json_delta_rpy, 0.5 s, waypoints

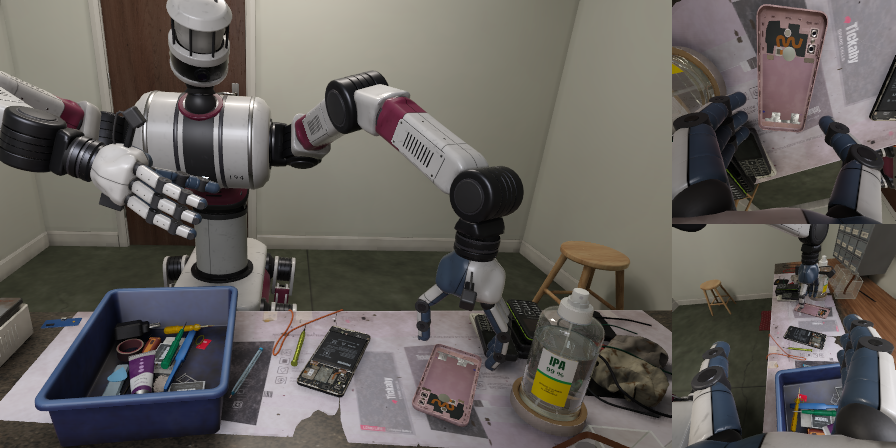R 669 77 237, 0 94 -34, 100 0 0, 126, tips 0 -75 145, 23 74 147, 0 74 147, -23 74 147. L 771 470 56, 0 0 -100, -50 -87 -1, 84, tips 0 51 146, 23 -50 147, 0 -50 147, -23 -50 147. Camera 1277 206 431, -93 12 -35, 10 99 6

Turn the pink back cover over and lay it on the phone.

{"right": {"position": {"x": -0.2, "y": -0.3, "z": 0.2}, "thumb": {"thumb_x": 0.0, "thumb_y": 0.1, "thumb_z": 0.0}, "index": {"index_x": 0.0, "index_y": -0.1, "index_z": 0.0}, "middle": {"middle_x": 0.0, "middle_y": -0.1, "middle_z": 0.0}, "ring": {"ring_x": 0.0, "ring_y": -0.1, "ring_z": 0.0}}, "left": {"position": {"x": 0.6, "y": -0.3, "z": -2.0}, "rotation": {"roll": 0.2, "pitch": -0.1, "yaw": 0.0}, "grip": 0.72, "thumb": {"thumb_x": 0.0, "thumb_y": 4.0, "thumb_z": -1.0}, "index": {"index_x": 0.0, "index_y": -3.0, "index_z": 0.0}, "middle": {"middle_x": 0.0, "middle_y": -3.0, "middle_z": 0.0}, "ring": {"ring_x": 0.0, "ring_y": -3.0, "ring_z": 0.0}}}
